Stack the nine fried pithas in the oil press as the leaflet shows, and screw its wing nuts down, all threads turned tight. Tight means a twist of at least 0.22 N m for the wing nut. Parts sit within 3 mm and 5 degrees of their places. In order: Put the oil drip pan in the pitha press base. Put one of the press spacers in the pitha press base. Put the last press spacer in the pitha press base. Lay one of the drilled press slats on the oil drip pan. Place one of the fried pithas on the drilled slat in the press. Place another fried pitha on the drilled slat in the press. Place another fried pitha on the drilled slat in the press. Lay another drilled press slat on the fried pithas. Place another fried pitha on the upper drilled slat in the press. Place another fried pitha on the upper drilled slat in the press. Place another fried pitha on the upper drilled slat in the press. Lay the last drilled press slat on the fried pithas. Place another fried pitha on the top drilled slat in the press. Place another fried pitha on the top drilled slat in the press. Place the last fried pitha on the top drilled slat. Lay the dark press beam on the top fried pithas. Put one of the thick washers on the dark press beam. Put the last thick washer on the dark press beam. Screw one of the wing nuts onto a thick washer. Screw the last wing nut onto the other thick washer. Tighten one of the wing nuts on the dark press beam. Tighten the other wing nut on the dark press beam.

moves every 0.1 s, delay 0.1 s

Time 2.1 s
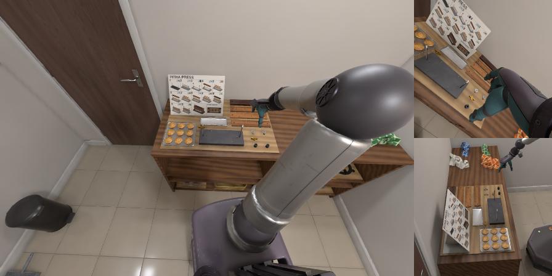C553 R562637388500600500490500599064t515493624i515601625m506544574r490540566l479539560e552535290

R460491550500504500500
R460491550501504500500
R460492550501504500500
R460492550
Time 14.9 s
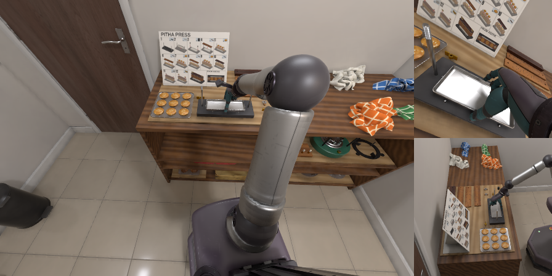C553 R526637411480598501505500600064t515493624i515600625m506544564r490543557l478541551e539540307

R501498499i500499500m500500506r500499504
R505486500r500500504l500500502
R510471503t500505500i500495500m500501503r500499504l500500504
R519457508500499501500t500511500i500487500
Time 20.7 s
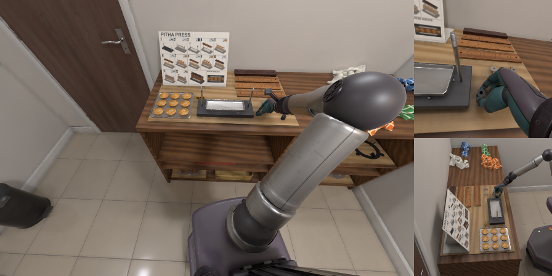C553 R572643400458589518539500592006t515532624i516562625m506544571r490540563l479540557e565543299

R495456489500498499500m500500497r500500497l500500498
R491446485500497500500
R485441483500496500500m500500497r500501497l500501498
R479440484500496500500
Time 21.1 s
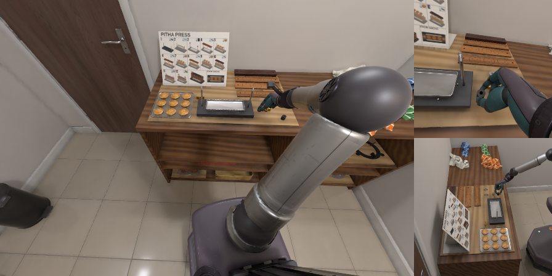C553 R570631397458589517537500593006t515532624i515562625m506544568r491540559l479540554e557538293

R471442488500494500500m500500497l500501498
R463445493500493500500m500500497r499501499
R455452498500492501500
R448459504500492501500
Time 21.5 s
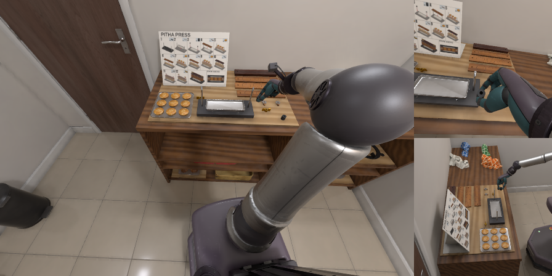C553 R561611393457589515531500595006t515532624i515562625m507544564r490541557l478541552e546532283

R442469509500491501500m500501499r500501499l500501499
R439477513500491500500
R437486517500491500500
R437492520500491500500
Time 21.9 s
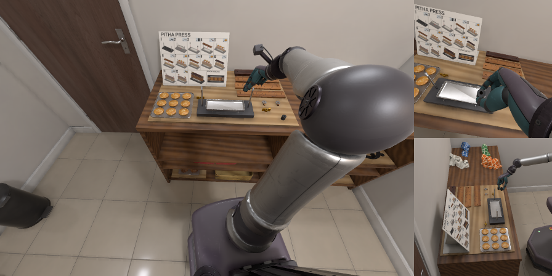C553 R540598397456589509520500598007t515532624i515562625m507545562r490542556l478542551e541531281

R437498522500491501500
R437502523500490501500
R439507524500490501500
R442509524500490500500
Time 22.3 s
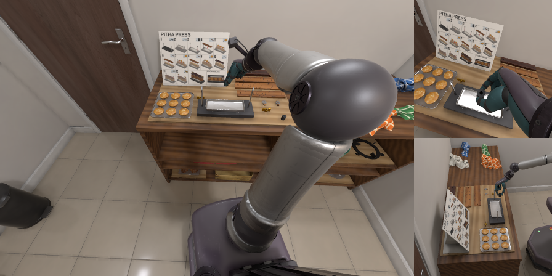C553 R521597403455589505511500599007t515532624i515562625m507545562r490542556l478542551e541532287

R451510521500490500500
R462508517501491500500
R478505510
R490502504
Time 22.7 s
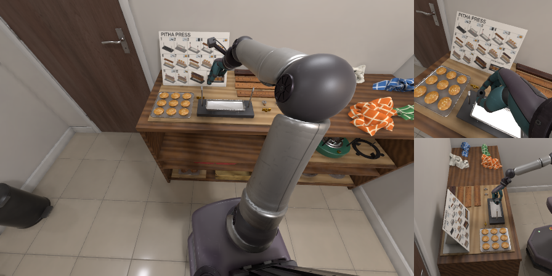C553 R503601411454589499499501600007t515532624i515562625m507545562r490542556l478542551e540536298

hold
hold
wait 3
R502499499
hold
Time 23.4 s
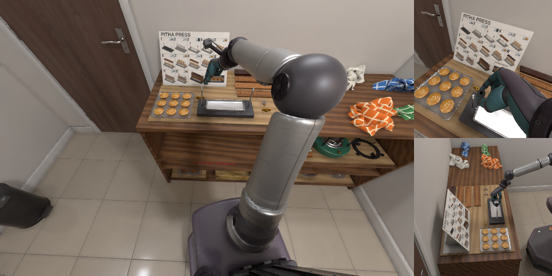C553 R500601412454589498497500600007t515532624i515562625m507545562r490542556l478542551e540537300

R502500499
hold
hold
R494501499
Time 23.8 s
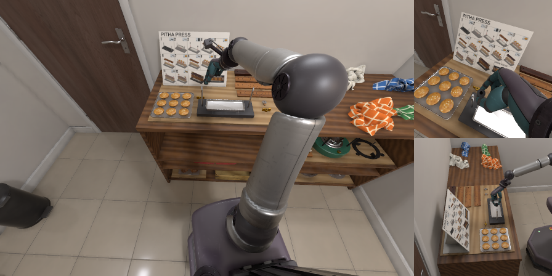C553 R500601412454589498497500600007t515532624i515562625m507545562r490542556l478542551e540537300

R488502499
R484504498
R487506498
R492506498
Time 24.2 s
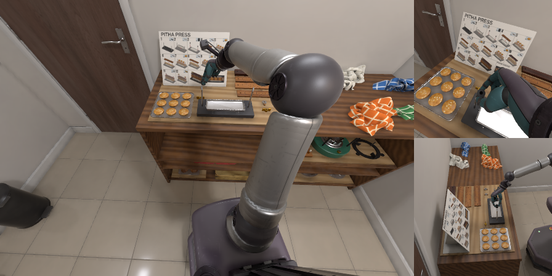C553 R496603412454589498497500600007t515532624i515562625m507545562r490542556l478542551e539537301

R497505499
R500504499
R500504499
R500508499
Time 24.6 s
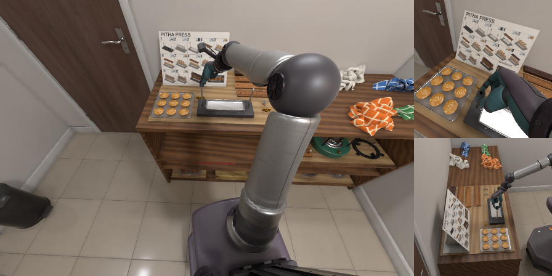C553 R495605412454589498497500600007t515532624i515562625m507545562r490542556l478542551e538537301

R500511499
R501514499
R501516499
R501520499
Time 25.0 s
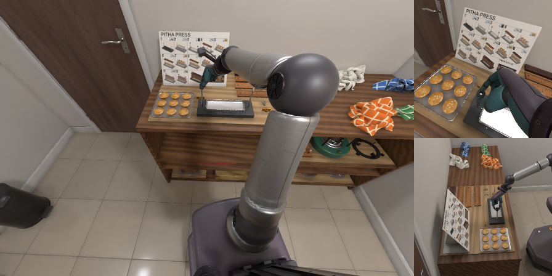C553 R495609412454589498497500600007t515532624i515562625m507545562r490542556l478542551e539538302

R501525499
R500532499
R500536499
R500538499
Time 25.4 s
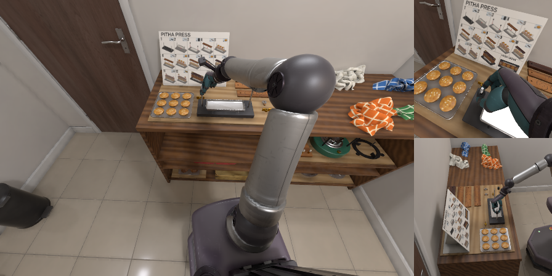C553 R495618412454589498497500600007t515532624i515562625m507545562r490542556l478542551e540539305

R501539499
R501537499
R501532499
R501523499
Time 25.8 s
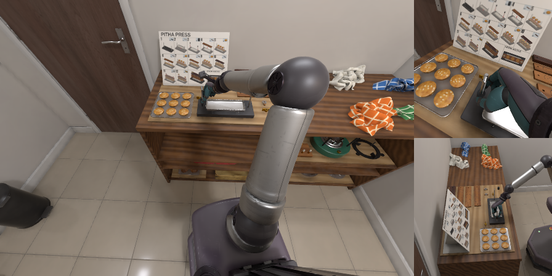C553 R495631412454589498497500600007t515532624i515562625m507545562r490542556l478542551e542542310

R501513499
R501505499500500500500
Rt500509498i502491498r500501500
R500500499t500503499i501497499r500501500
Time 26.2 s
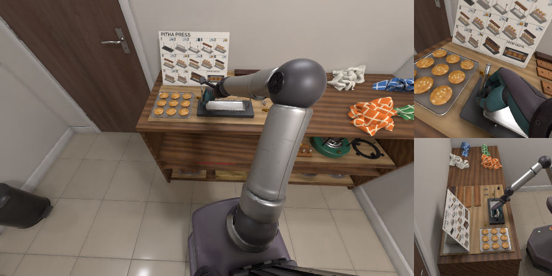C553 R495636412454589498497500600007t515532624i515562626m507545562r490542556l478542551e544545313

Rt500499500i500501500r500499500
Rt500497500i499503500r500499500
Rt500495500i499505500
Rt501494500i500506500m500499505r500499504l500498503
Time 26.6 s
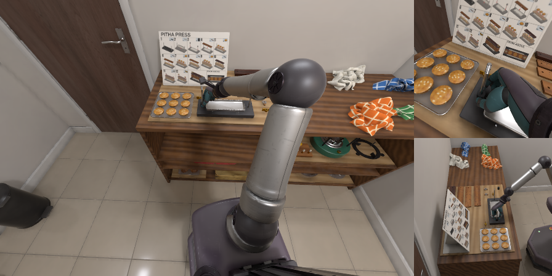C553 R495636412454589498496500600010t514529624i515565626m507545562r490542556l478542551e544545314

Ri500504500m500499504l500499503
Rt500498500m500500506r500499507l501498505
R502498499m500500506l500499502
R508487499m500501504r500500504l500500502
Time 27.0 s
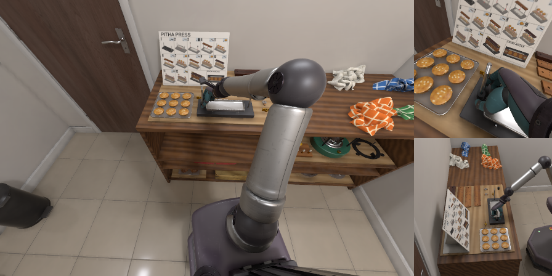C553 R495636412454589498496500600017t515524624i515570626m507544568r490540562l478540555e544545314

R516475498m500500502r500500502l501499503
R528462495m500500502r500500502
R539457490l501499503
R548456486500501500500m500500502
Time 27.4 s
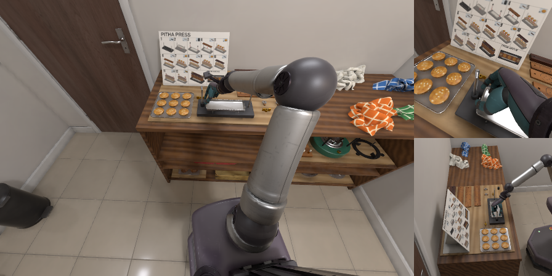C553 R503626411454589498497500600017t515524624i515570626m507544572r490540566l479539558e546541307

R553459483l500500501
R556465480m500500502
R558470478500501500500
R561476476
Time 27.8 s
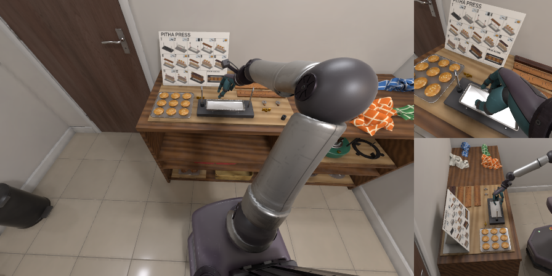C553 R519614405454589499498500600017t515524624i515570626m507544574r490540566l479539559e549537298

R563481475500502500500
R564488475
R565493476
R566500478499501500500
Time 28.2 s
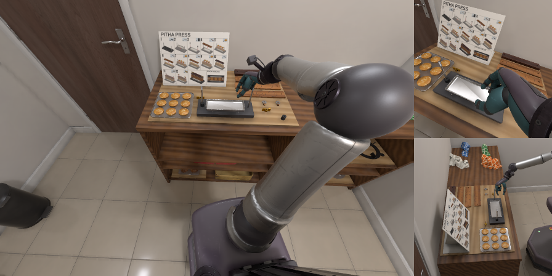C553 R541608397454589500500500600017t515524624i515570626m507544574r490540566l479539559e552535288

R566504479500502500500
R566511481
R566516484500502500500
R565522488
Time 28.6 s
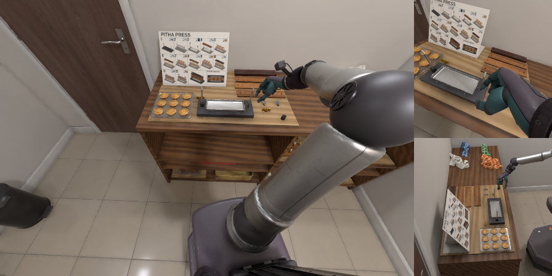C553 R563610390454589501502500600017t515524624i515570626m507544574r490540566l479539559e557535285

R563526491
R561531496500501500500
R558535500500502500500
R555539505
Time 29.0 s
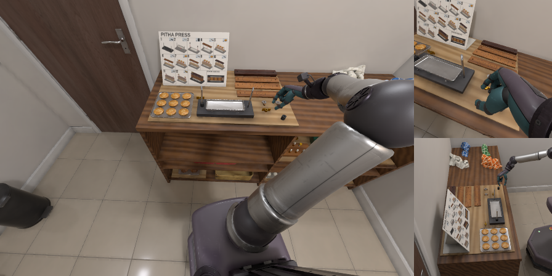C553 R588621388454589501503500600017t515524624i515570626m507544574r490540566l479539559e571542290

R550540509
R541536511500501499500
R531530511
R517518507
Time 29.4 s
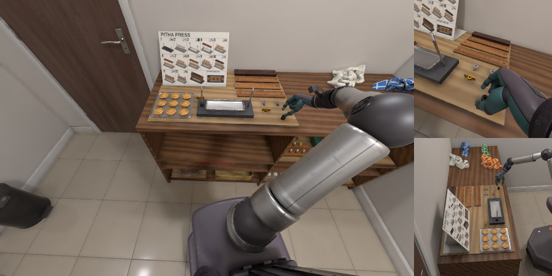C553 R602633391454589502504501600017t515524624i515570626m507544574r490540566l479539559e581551295

hold
hold
hold
hold
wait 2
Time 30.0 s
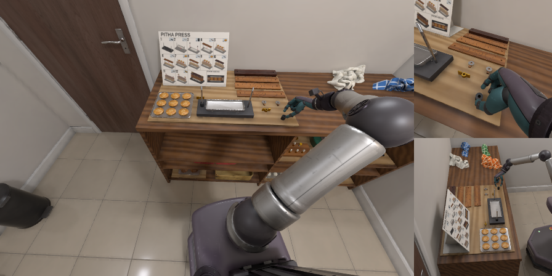C553 R605637392455589502505500600017t515524624i515570626m507544574r490540566l479539559e584555298

R498498499
hold
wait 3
R499505499
R499511499
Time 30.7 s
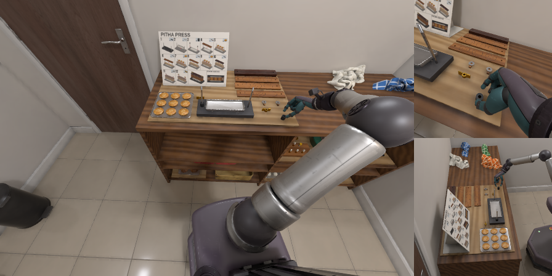C553 R605636392455589502505500600017t515524624i515570626m507544574r490540566l479539559e584554298

R499515499
R499514499
R499510499
R499507498
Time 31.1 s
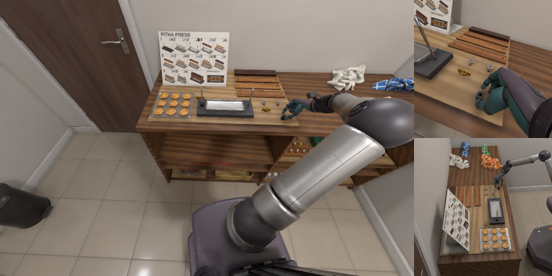C553 R604641392455589502505500600017t515524624i515570626m507544574r490540566l479539559e585556298

hold
Rt500506500i500494500
Rt500510500
R499500499t500505500i500493500
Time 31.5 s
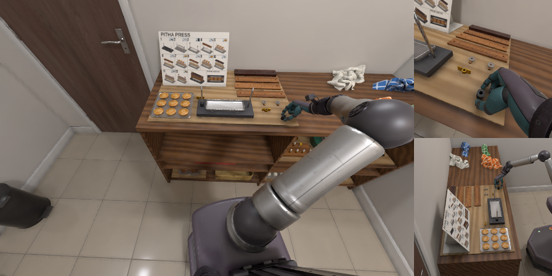C553 R604643392455589502505500600016t515526624i515569626m507544574r490540566l479539559e586557299

Rt500504500i500493500
Rt501502499i501494498m499500499
Rt501507498i502491497m500500497r500500498l500501498
Rt501511496i502488496r500500497l501500497
